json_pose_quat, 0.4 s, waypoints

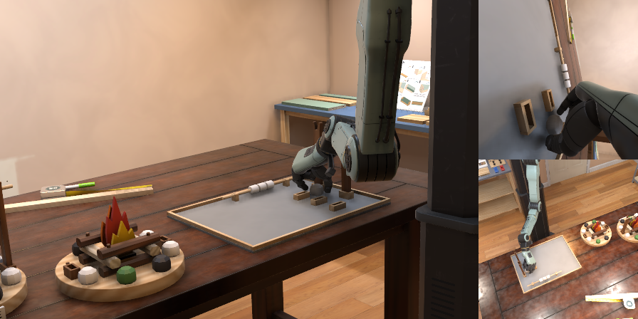R 563 -376 940, 16 -55 -82, 96 28 0, 31, tips 19 21 148, 19 91 150, 8 53 90, -14 48 79. Base. Camera -618 1059 1504, 70 -67 -25, -70 -71 -5
{"arm": {"position": [0.563, -0.376, 0.940], "rotation": [0.239, 0.571, 0.765, -0.180], "gripper": 0.031, "thumb": [0.019, 0.021, 0.148], "index": [0.019, 0.091, 0.150], "middle": [0.008, 0.053, 0.090], "ring": [-0.014, 0.048, 0.079]}, "base": [0.000, 0.000, 0.000]}

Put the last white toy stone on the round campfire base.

{"arm": {"position": [0.564, -0.376, 0.940], "rotation": [0.239, 0.571, 0.765, -0.179], "gripper": 0.023, "thumb": [0.019, 0.027, 0.148], "index": [0.019, 0.086, 0.150]}}
